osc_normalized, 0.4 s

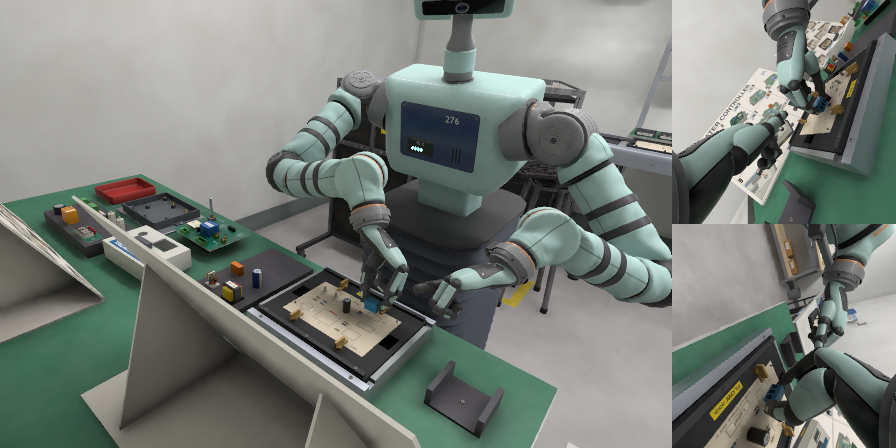R 509 131 60, 45 0 -89, 0 100 -1, 10, tips 13 23 105, 13 54 105, 6 37 56. L 491 246 65, 42 -5 -91, -80 45 -39, 0, tips 54 -81 67, 19 -43 63, 4 -43 66. Camera 972 413 448, -70 -56 -43, -65 76 7

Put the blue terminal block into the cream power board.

[0.001, 0.018, -0.013, 0.001, 0.002, 0.011, 1.00, 0.000, 0.000, 0.000, 0.000, 0.000, 0.000, 0.000, 0.000, 0.000, 0.000, 0.000, 0.000, 0.000, 0.000, 0.000, 1.00, 0.000, 0.000, 0.000, 0.000, 0.000, 0.000, 0.000, 0.000, 0.000]
